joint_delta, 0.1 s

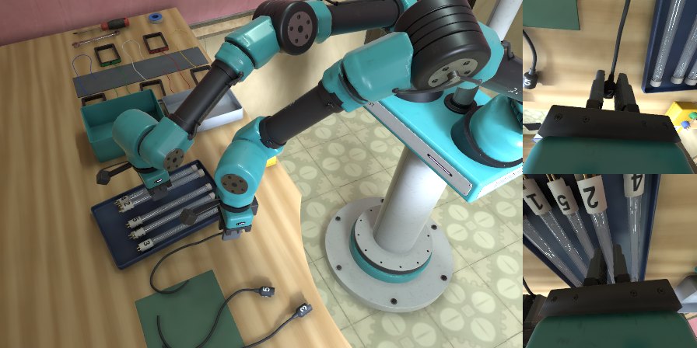R joints -10 74 45 -21 67 17, 834 -125 43, -1 0 -100, 5 -100 0, 13. L joints -16 57 88 -36 35 33, 736 63 55, 17 -3 -98, -19 -98 0, 19. Camera 907 518 811, -31 -57 -76, -87 49 0

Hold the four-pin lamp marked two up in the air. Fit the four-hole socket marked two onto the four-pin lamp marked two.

R494440587528474508487 L489474466579561458481
